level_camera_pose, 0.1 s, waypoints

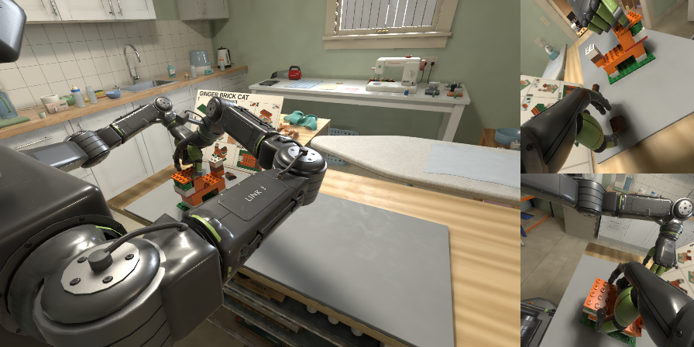R -238 360 631, -22 93 -28, -75 2 66, 36, tips 16 12 113, 17 80 114, 6 45 63, -10 43 56, -22 41 51. L -294 431 850, 2 100 -2, -85 3 53, 46, tips 15 -16 124, 24 -77 125, 6 -77 125, -10 -40 66, -22 -39 59. Base. Camera 490, -3 51 86, 100 6 0
R440590408478593472425502566036t500500500i500500500m500500500r500500500l500500500 L426608462502600498415503553046t500500500i500500500m500500500r500500500l500500500 B500500500

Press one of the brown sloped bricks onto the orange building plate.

R440592407479594471424503565020t500506500i500496500m500499501l500499502 L427609463502600498415503553046 B500501501
